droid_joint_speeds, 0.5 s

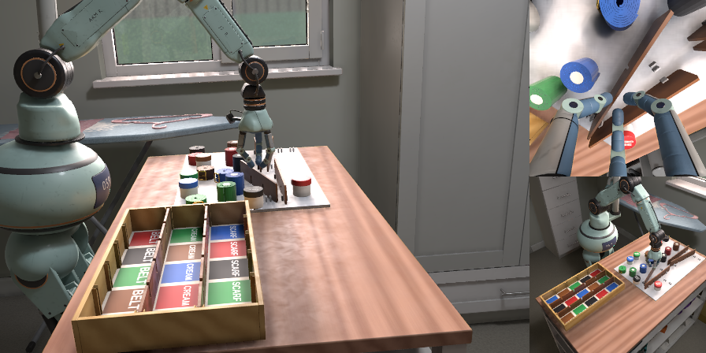R joints -4 40 100 0 35 -15, 508 35 86, 0 1 -100, 95 32 0, 19, tips 0 -17 147, 15 9 147, -15 9 147. Torso joints 314. Base. Camera 441 -1333 475, 6 95 -30, 100 -8 -4

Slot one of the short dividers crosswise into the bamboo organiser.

[0.00, 0.07, -0.01, 0.00, -0.06, -0.01, 0.86, 0.000, 0.000, 0.000, 0.000, 0.000, 0.000, 0.000, 0.000, 0.000, 0.000, 0.000, 0.000, 0.000]
